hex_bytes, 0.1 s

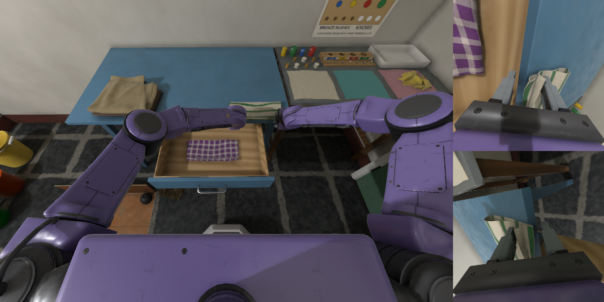R 260 641 553, 0 78 62, 1 62 -78, 49. L 36 641 554, 1 78 62, 0 -62 78, 50. Base. Head 0 60. Camera 1439, 0 87 50, 100 0 0

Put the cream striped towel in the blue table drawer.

8098147E48528087F994980B7F37EA7CC7FE80093A800800800800800
